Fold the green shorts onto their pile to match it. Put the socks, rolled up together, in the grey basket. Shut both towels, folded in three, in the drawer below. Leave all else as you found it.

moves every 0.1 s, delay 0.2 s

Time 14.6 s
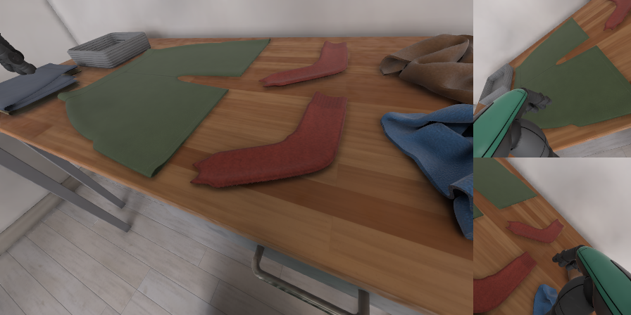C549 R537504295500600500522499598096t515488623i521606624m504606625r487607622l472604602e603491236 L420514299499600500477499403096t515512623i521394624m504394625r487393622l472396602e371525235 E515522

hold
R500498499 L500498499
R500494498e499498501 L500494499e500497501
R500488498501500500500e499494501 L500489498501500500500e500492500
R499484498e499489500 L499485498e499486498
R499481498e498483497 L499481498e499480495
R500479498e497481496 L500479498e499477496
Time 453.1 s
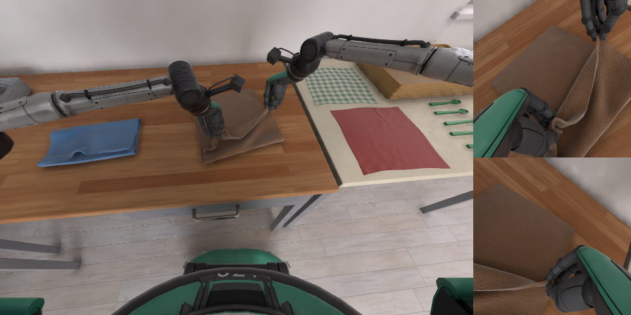C557 R526600369489595471464524590000t515548621i520560626m504551622r487552622l473554609e589531294 L488603338521594471503470405000t514458623i521444625m504443625r487448622l472446610e403542288 E500549

R498510506 L499504505498496500500
R499506504 L499503503
R500503502 L499502501500499500500
L500500500
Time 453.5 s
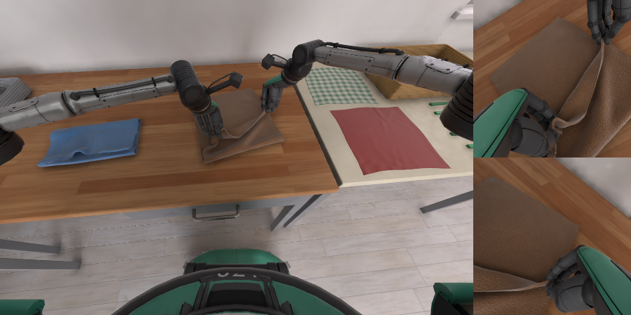C557 R525605372490594469464526590000t515548621i520560626m504551622r487552622l473554609e585534296 L487605341523592468508466406000t514458623i521444625m504443625r487448622l472446610e405543288 E500549

hold
hold
R500500500
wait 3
L499500501
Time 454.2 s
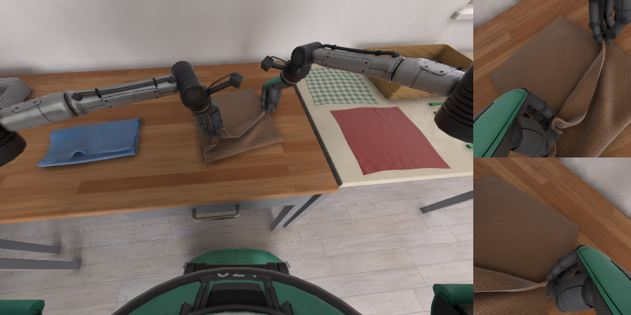C557 R525606372490595469464525590000t515548621i520560626m504551622r487552622l473554609e584534296 L487606341523592469509466406000t514458623i521444625m504443625r487448622l472446610e405543288 E500549

R500499500 L498500502499499500500
R500499501 L497499503e500496501
R500499501499501500500 L497499503500499500500
R500499501 L496499504500498500500
R499499502t504523488 L495499504500498500500
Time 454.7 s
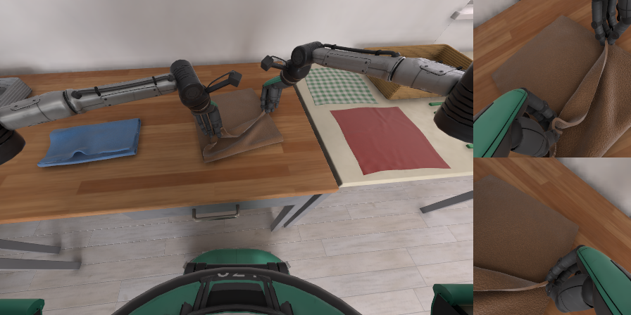C557 R525606373490595469465525590000t515548621i520560626m504551622r487552622l473554609e584534296 L486606342524592468509465407000t514458623i521444625m504443625r487448622l472446610e405543289 E500549

R499499503501500500500t503516493i500483494m500500501r500501500l500501500 L494499505501498500500t504479490i499513495m501507497r500499500l500498500
R499499502502500500500t501500500i501492497m500505502r500505500l499505500 L495499505502498501500t502495498i499504498m500502499r500495500l500495500
R499499502503500500500t500488503i501498499m500508503r500508500l500505500 L495499505504497502500t502507501i500497500m500498500r500492500
R499499503504499500500t500487503r500506500l500506500 L495499504505498502500t502508502l500494500
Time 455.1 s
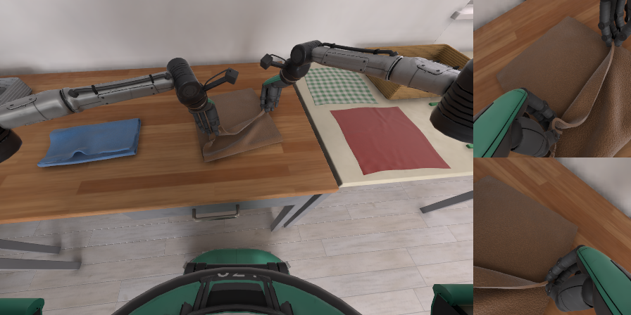C557 R525605374489595469465525590000t515548621i521561626m504551623r487552622l473554609e583535297 L484605344524592470512466407000t514458623i521444625m504442625r487448622l472446610e404542288 E500549

R499499503505499501500t500482503i499502499m500512502r500508500l500506500 L495499504505498502500t502512501i500493500m500493500r500491500l500491500
R499498503505500501500t501491501i499501500m500506501r500503500l500504500 L496499504505498502500t501508501i500496501m500497501r500497500l500495500
R499498503504500500500t500493500i500505500m500506500r500506500l500507500 L496499504504498502500t500507500i500494500m500494500r500494500l500493500
R499498503503500500500t500499500i500503500m500501500r500502500l500504500 L495499504503499502500t500502500i500498500m500498500r500497500l500497500
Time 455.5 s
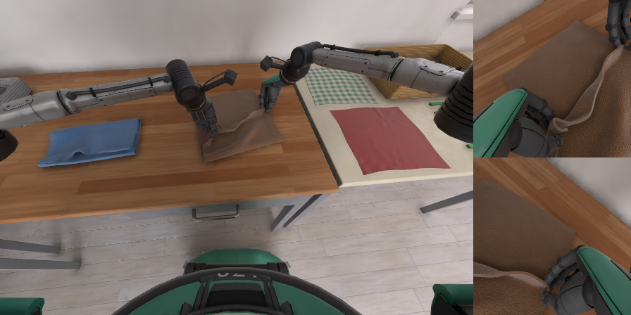C557 R524605375489596476464519592017t515530625i521561625m504563625r487562621l472562609e585534296 L482605347522595478517474405018t516470624i521437625m504437625r487437622l472436610e403542288 E500549

R499498502t500498500i500505500m500503500r500504500l500505500 L495499505502500502500t499503500i500496500m500496500r500495500l500495500
R499498502502500500500e500496500 L495498505502500502500t500501500i500498500
R499498502503500500500t500497500i500504500m500503500r500504500l500504500e501496500 L495498505502500501500t500503500i500496500m500496500r500496500l500496500
R499498502503500501500t500498500i500502500r500502500l500502500e501497500 L495499505503500501500t500502500i500498500m500498500r500498500l500498500
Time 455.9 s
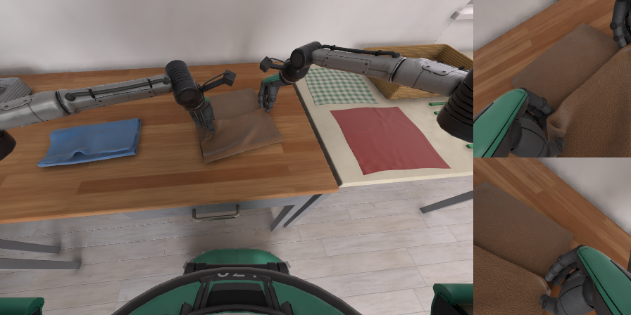C557 R524604376489597479464515592023t515528625i521566625m504566625r487566622l472568609e585534296 L480605349520596482518478404025t515473624i521433625m504433625r487433622l472431610e403542288 E500549

R499498502503500501500t500497500i500503500m500503500r500503500l500503500e502499499 L495499505t500504500i500497500m500497500r500497500l500497500
R499497502503500500500m500502500 L495498504502499501500
R499498501502500500500t500497500i500503500m500503500r500503500l500503500 L495498504502499501500t500504500i500496500m500497500r500497500l500496500
R499497501502500500500 L495499505502500502500t500502500i500498500l500498500
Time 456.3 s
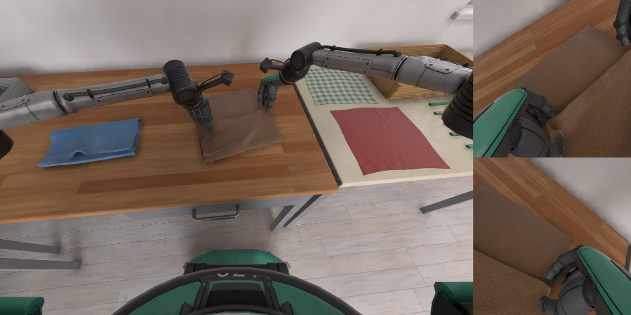C557 R523604378488598483464511593028t515526625i521568625m504569625r487569622l472571609e585533296 L478605351519597484518481404030t515476624i521431625m504430625r487430622l472428610e402541287 E500549

R498497501502500500500t500497500i500502500m500502500r500503500l500503500 L495499505502500501500t500503500i500497500m500497500r500497500l500497500
R499498501502500500500i500502500m500502500 L496499503502500501500
R499498501t500498500 L497499502t500502500i500498500m500498500l500498500
R500498500501500500500 L498499502501500501500
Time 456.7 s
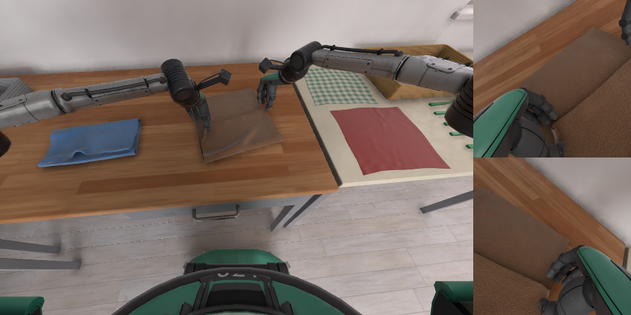C557 R523603378488598486464509593033t515523625i521571625m504571625r487572622l472574609e586532296 L476604353517598487519484403037t515479624i521427625m504427625r487427622l472425610e402541287 E500549

R500499500
hold
hold
hold
R499499501501499500500 L499498502
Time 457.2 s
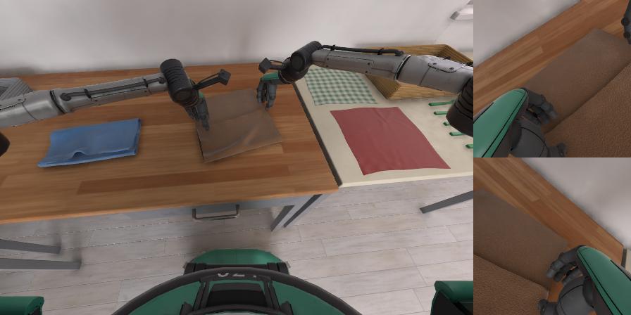C557 R523603378488598487464508593036t515522624i521572625m504572625r487573622l472574609e586532295 L475604354516598488519485403039t515480624i521426625m504426625r487426622l472423610e402541287 E500549

R497497503t500499500r500501500l500501500 L497497505501501500500
R496495505502498499500 L495495509502501501500
R495494507502497498500i500501500m500501500 L494494512502501502500
R494493509503497498500 L493492515502502502500
R493493511503497499500t501499500i500501500m500501500r500501500l500501500 L491491517503503502500
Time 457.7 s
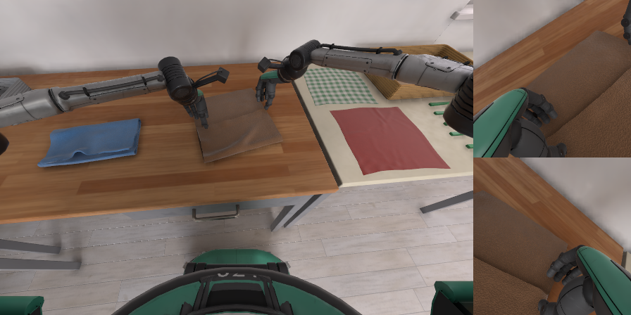C557 R522601380489599489462506592036t515521624i521572625m504572625r487573622l472575609e584532296 L473603357515598490519487403039t515480624i521426625m504426625r487426622l472423610e402540287 E500549

R492492511504496499500i500501500 L490491518503503503500e502493503
R493493510504496498500t500499500m500501500 L491491518503502503500e503492504
R493492510503497498500t500499500 L492492516503502502500
R494493509503498499500 L493493514502502502500
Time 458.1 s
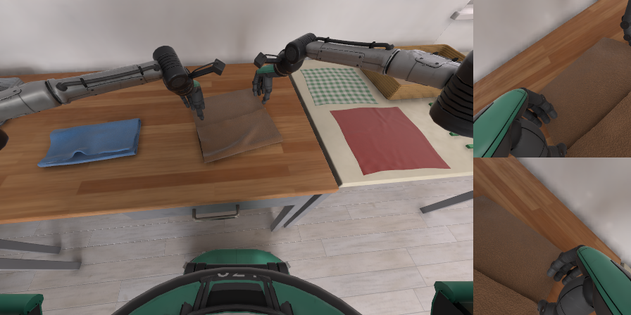C557 R519598385492599493457503590038t515520624i521574625m504573625r487574622l472576609e580532298 L469599364511599493515491402039t515480624i521426625m504426625r487426622l472423610e403538288 E500549

R495495506502498499500 L494494510501501502500
R498497504502498499500 L497496507501501501500
R499498502501499500500 L499498503
L499499501
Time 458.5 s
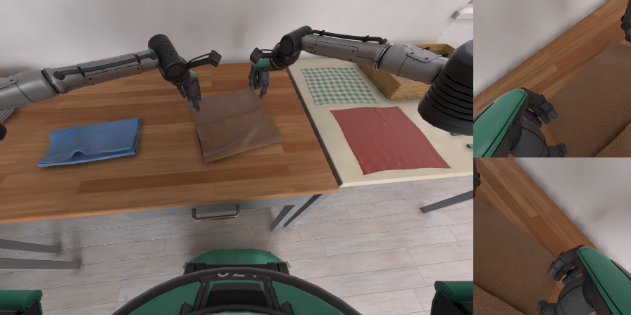C557 R516596388494600496454501589039t515520624i521574625m504574625r487574622l472576609e577532299 L467597370508600495513494401039t515480624i521426625m504426625r487426622l472423610e404537289 E500549

hold
hold
B500499501
B503491510
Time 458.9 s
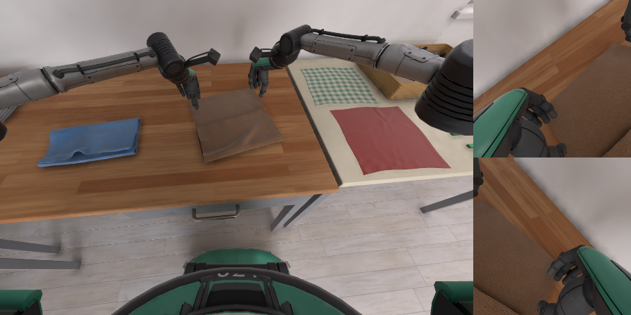C557 R516596389494600497454500589039t515520624i521574625m504574625r487574622l472576609e577532299 L466596371508600496512495401039t515480624i521426625m504426625r487426622l472423610e404537289 E500549

B509477526
B515464541
B519457549
B519456550
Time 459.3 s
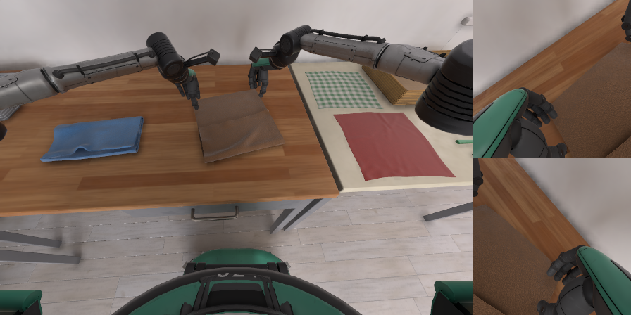C557 R517595389494600497454500589040t515520624i521574625m504574625r487574622l472576609e578532298 L467596371509600496513495401039t515480624i521426625m504426625r487426622l472423610e404537291 E500549

B516462543
B510475529
R496498498
hold
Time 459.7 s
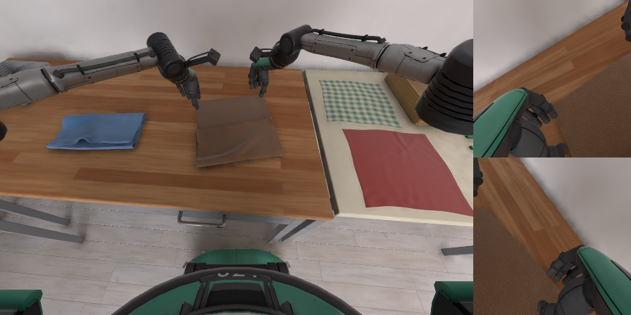C557 R516596388493600497454500589040t515520624i521574625m504574625r487574622l472576609e575532298 L466597370508600495513494401039t515480624i521426625m504426625r487426622l472423610e402537288 E500549

hold
hold
hold
hold
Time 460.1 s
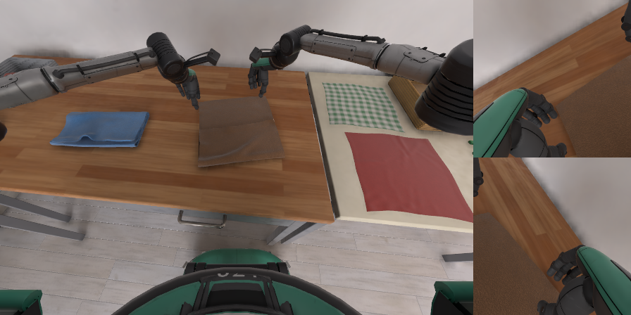C557 R516596389494600497454500589040t515520624i521574625m504574625r487574622l472576609e577532300 L466596371508600496513495401039t515480624i521426625m504426625r487426622l472423610e404537289 E500549

hold
hold
R500500501500501500500 L500500503500501500500
R502502504500502500500t500501500i500499500m500499500r500499500 L502502507501503501500t500499500i500501500m500501500l500501500
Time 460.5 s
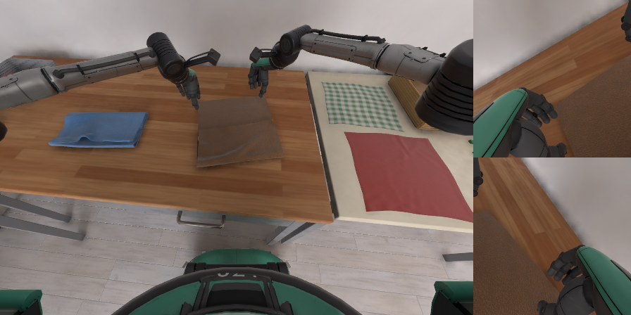C557 R516596389494600497454500589040t515520624i521574625m504574625r487574622l472576609e577532299 L466596371508600496513495401039t515480624i521426625m504426625r487426622l472423610e404537289 E500549

R504504506500504499500 L503504512501504501500
R504504508501505499500i500501500l500499500 L503505516502505501500i500502500m500502500r500501500
R504505510501505498500t500505500i500498500m500499500r500499500 L504506519502507501500t500495500l500501500
R505506511501506498500t500501500m500498500r500499500l500498500 L504506521502508502500t500498500r500502500
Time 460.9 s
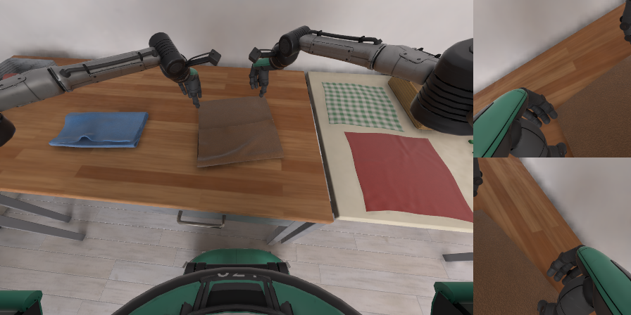C557 R517597390494600497458500591038t515520624i521573625m504573625r487574622l472576609e575533299 L467598374507600496508496400038t515480624i521427625m504427625r487426622l472424610e405537290 E500549

R505506510500506499500t500504500r500499500 L504506521502507502500t500496500i500502500m500501500l500501500
R504505509500505499500t500499500i500501500m500499500r500499500 L504505518503506501500t500500499i499500500l500501500
R503504507501504499500i500499500 L503504514502505501500t500501500i500501500
R502502504501503499500i500499500 L501502509501503501500
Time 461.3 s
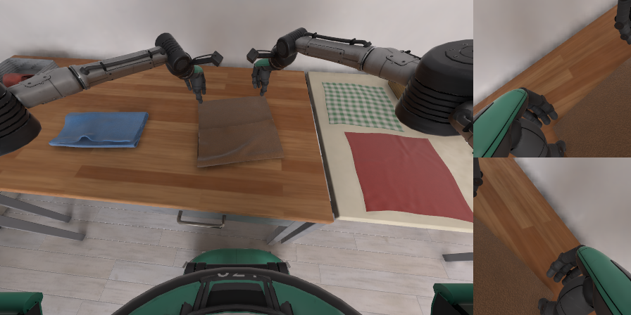C557 R519600395496600498465501594033t515524624i521571625m504572625r487573622l472574609e571534300 L469601383504600498498498400033t515476624i521429625m504428625r487428622l472425610e412539293 E500549

Ri500499500 L501501504501501500500
hold
R500499500
hold
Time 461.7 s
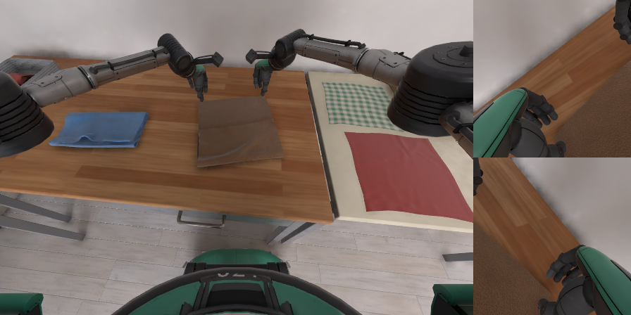C557 R520601397497600499469500595034t515522624i521571625m504572625r487572622l472574609e569535301 L469602387504600500494500400034t515478624i521429625m504429625r487428622l472426610e415540295 E500549

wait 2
R499501500 L500501501
R499503501500501500500 L500503502
R499506502 L501505504500499500500
R500508503 L500507505500498500500
R500509502500501500500 L500509504500497500500
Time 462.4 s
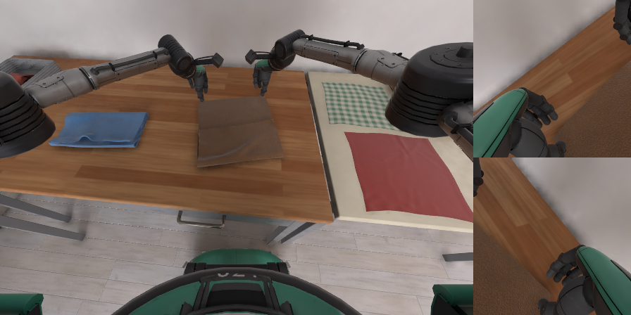C557 R520601397497600499469500595034t515522624i521571625m504572625r487572622l472574609e567536301 L469603387504600500494500400034t515478624i521429625m504429625r487428622l472426610e416541295 E500549

R500510501 L500510503501497500500
R499510501 L501510501501498500500
R500509500 L499509500
R500507500 L499506500e502499501
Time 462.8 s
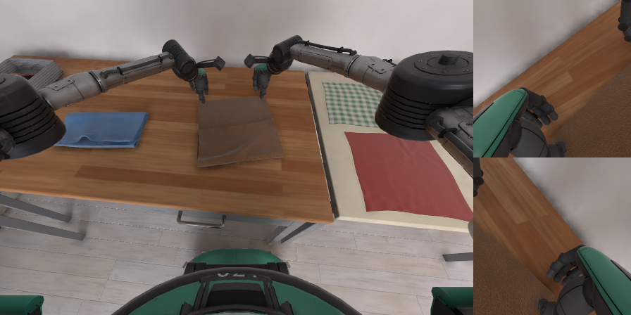C557 R520606398497600499470500595034t515522624i521571625m504572625r487572622l472574609e564539301 L470607389504600500498500400034t515478624i521429625m504429625r487428622l472426610e419543296 E500549

R500504500 L500504500
L501501500500500500500
R500501499
hold
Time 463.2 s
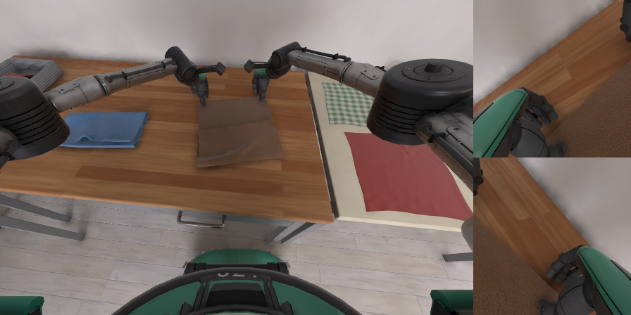C557 R519608398497600499470500595034t515522624i521571625m504572625r487572622l472574609e563540301 L469610389504600500498500400034t515478624i521429625m504429625r487428622l472426610e419543296 E500549

hold
L500500500
R500501500 L500501500
R500502500 L500502499
R500503500 L500502499
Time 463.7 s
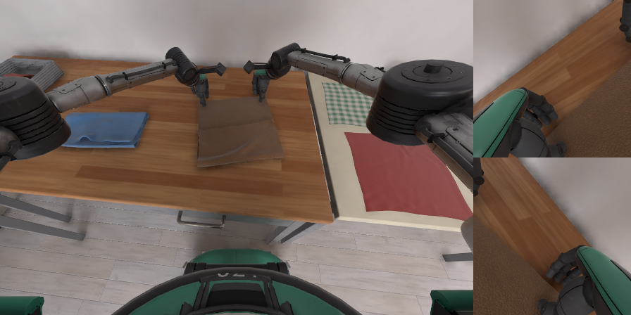C557 R520609398497600499470500595034t515522624i521571625m504572625r487572622l472574609e563540301 L470610389504600500498500400034t515478624i521429625m504429625r487428622l472426610e420543296 E500549

R500502500 L500502500
R500502499 L500502500
R500503499 L500502500
R500503500 L500503500
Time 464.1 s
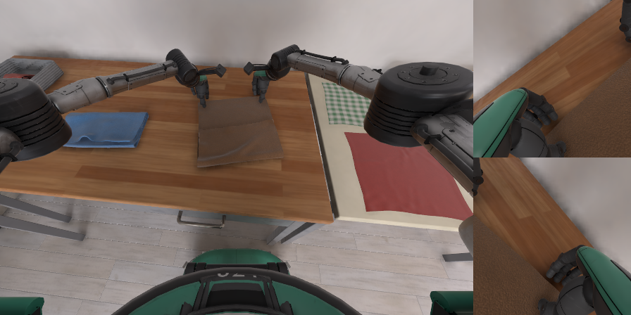C557 R519610398497600499470500595034t515522624i521571625m504572625r487572622l472574609e563541301 L470611389504600500498500400034t515478624i521429625m504429625r487428622l472426610e420544296 E500549

R500503500 L500503500
L501503500
L501503500
hold
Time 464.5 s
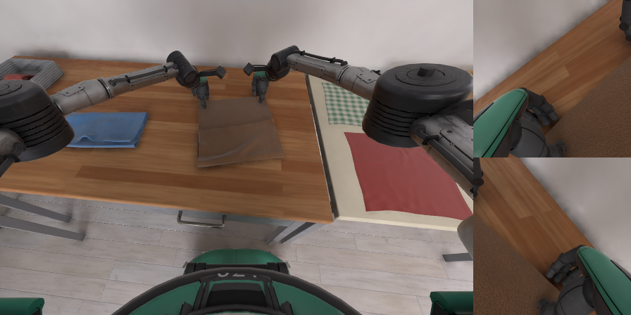C557 R519610398497600499470500595034t515522624i521571625m504572625r487572622l472574609e562541301 L469612389504600500498500400034t515478624i521429625m504429625r487428622l472426610e420544296 E500549

L500503500
hold
hold
Lt501501500
hold
Rt500499500
Lt502501501
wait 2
Rt500501501i500498500m500497500r500497500l500498500 Lt501498500i500502500m500503500r500503500l500502500
R500504500t501502500m500499500r500494500l500494500 Lt501496499m500501500r500507500l500507500
R501504499t501509498i500495499m500497499r500494500l500494500 L500504499t501497500m500502500r500502500l500501500
R501504499t500504500i500497500m500497500r500498500l500497500 L500503499t501497500i500501500r500505500l501504500
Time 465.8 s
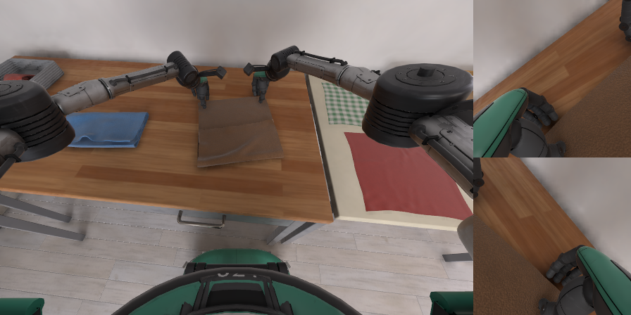C557 R519610398497600499470500595032t515523624i521570625m504570625r487571622l472573609e562542301 L470612390504600500498500400032t515477625i521430625m504430625r487429622l472427610e420544296 E500549

R501503499t501508498i500497499m500497499r500497500l500497500 L500503499t501487497i500506499m500504499l501504499
Rt502518495i500492498m500495499 L500504499t503476493i499513497m500507498
R501503499t504530489i499485495m500492497r500497500l500497500 Lt504468488i499517495m500510497r500503500l500504500
Rt503527490i499486496m500492498r500498500 L499502499i499514496m500508498r500503500l500503500
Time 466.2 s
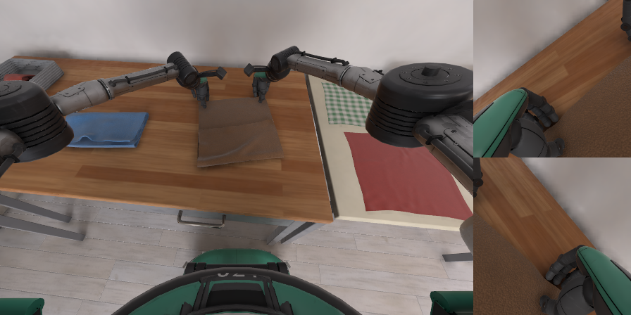C557 R520610398497600499470500596019t515532622i521565624m504566624r487565622l472567610e564541301 L470613389504600500498500400014t515465622i521437624m504434624r487435622l473433609e420545296 E500549

R500501499i499489497m500493498r500497500l501497500 L499501498t502483492i500511496m500507498r500504500l500504500
R501501498i500490497m500495499r500496500l501496500 L499502497t502483492i500512496r500504500l500504500
R501502498t501511495i500488496m500494499r500495500l500495500 Lt502482491i500514495m501507498r500504500l500504500
Rt501512494i500488496r500496500l500495500 L500502498
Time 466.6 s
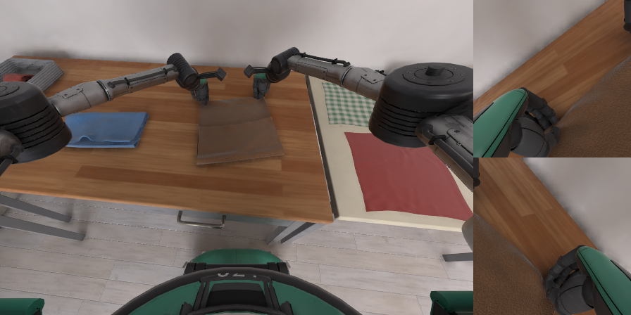C557 R520611397497600499470500595000t517549618i520558623m504559623r487561622l473564610e565541301 L470613388504600500498500400001t517456620i521440624m504439623r487440622l473438609e419545296 E500549

R500503498t501513494i500488496m500494499r500496500 L500503498t502482491i499515495m501507498r500502500l500502500
Rt501514493i499487495r500497500l500497500 L500503498t502481491m500507498r500502500l500502500
R500503498i499486495m501494498r500497500l500497500 L500503498i498516495
R500504498t502515493m501494498 L500504498t502480490m500508497
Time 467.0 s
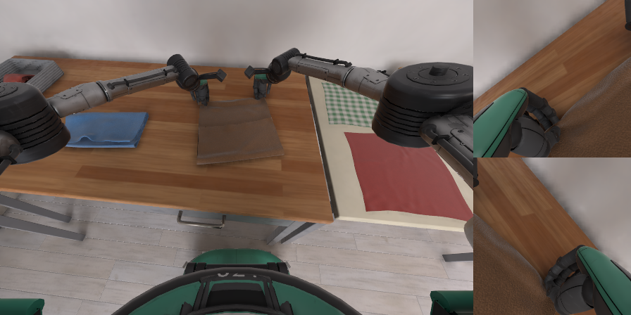C557 R520611397497600499470500596000t517550618i521557624m504557623r487556622l472559610e566541301 L470613388504600501498501400001t517456620i522440624m504440624r487443622l473441609e418545296 E500549

Ri500485495r500498500 Li499517494r500502500l500501500
Ri500484494m500496498r500498500l500498500 L499504499t502479490m500508497l500502500
Rt502514493i499483494m500495499r500498500 Li500517494
Rr500498500l500498500 Lm500508497
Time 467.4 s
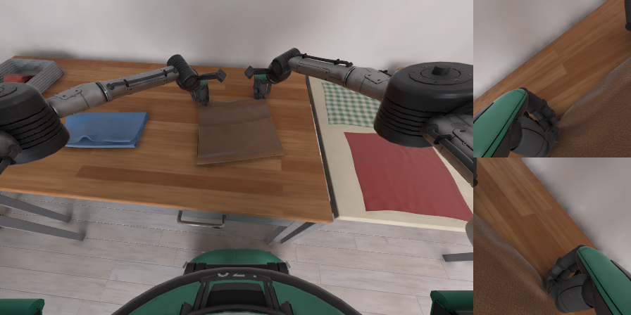C557 R520611397497600500470499596000t516552618i521557624m505553623r487554622l472556610e566541301 L470613387504600501498501400001t517456620i521440625m504441624r487444622l473442609e418545296 E500549

R500504499t502515492 Lt502478489i499518493r500501500
Ri498482493m500496498r500498500l500498500 Lm501509496l500501500
Li498519493
Rt504516491
hold
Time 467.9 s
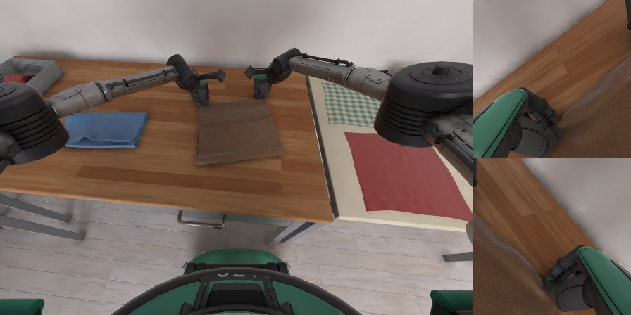C557 R520611396496600500470499595000t515552618i520557625m504551623r487552622l472554610e567541301 L470613387504600501498501400000t517456621i522440625m504441625r487446622l473444609e418545296 E500549

Lr500501500
R502504500 L499504500
R502503499500501500500 L499502499
R502501499 L499500499
R502498499 L500497498500500500500t502477488m501509496
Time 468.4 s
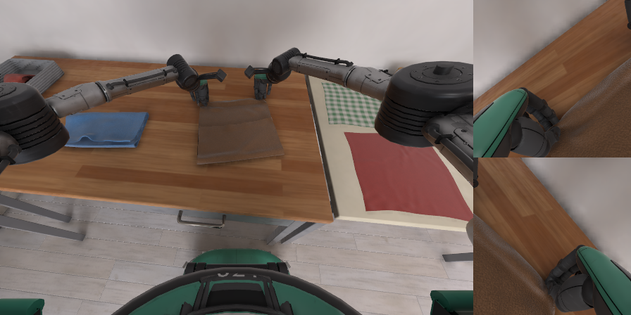C557 R520611396496600500471499596000t515552619i518557625m504551623r487551622l472553610e567540301 L470612387504600501498501400000t517456621i520440625m504442625r487447622l472445609e418545295 E500549

R501494498500500500500 L500494498
R500491497i502480492 L500491498l500501500
R500489497501500501500 L500489498501500500500i500519492
R501489497m500496498r500499500l500499500 L500489497
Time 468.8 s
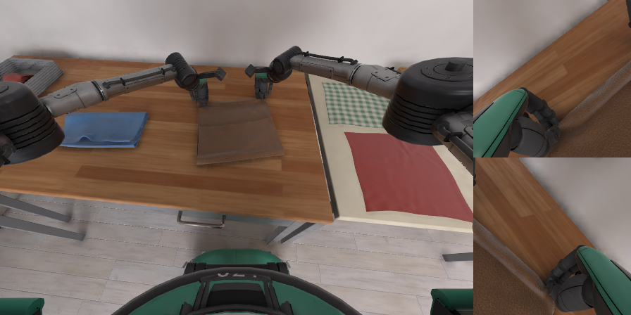C557 R520609395496600500471499596000t515552619i518558626m504551623r487551622l472553610e569539300 L470611386504600501498501400000t517456621i520440625m505442625r487447622l472445609e417544295 E500549

R500490498t503516491 L501490497501500499500t502477488
R500492499500500501500t499487506i497499500m500503503r500497500l500497500 L501492498m500509496
R500495499t499490506i497496500m500500503r500497500l500497500 L500495499
Rm500499502
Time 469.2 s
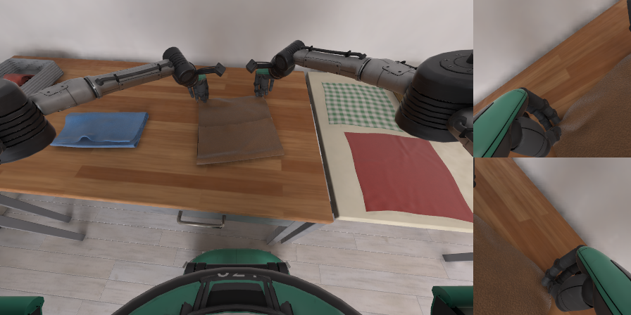C557 R520604394495600501471498596000t515552619i524554625m504550623r487550622l472551610e573536300 L470606385505600502498502400000t518456621i523440626m505442625r487447622l472445609e414542294 E500549

Rt500495504i498493499m500496501
Ri499494499m500501501r500504500l500501500
R500500500t500488502i500505500m500508501r500507500l500508500
R500500501t500492501i499501499m500502499r500503500l500506500
